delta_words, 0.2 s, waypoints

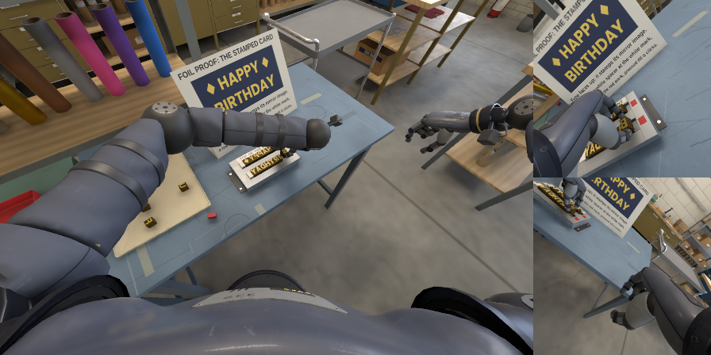R 456 468 407, -3 100 4, -62 -5 79, 21, tips 15 22 125, 15 72 126, 7 43 74, -10 40 66, -21 39 59. L 61 538 436, -3 100 5, 56 5 -82, 10, tips 15 -29 124, 15 -64 125, 7 -45 63, -10 -42 56, -22 -42 51. Base. Camera 600, 0 85 52, 100 0 0

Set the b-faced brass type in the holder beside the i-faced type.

R right 0 open 1t500500500i500500500m500500500r500500500l500500500 L right 1 down 1 near 1 tipaway 0 close 10t502481494i503517494m500500500r500500500l501500500 B500500500
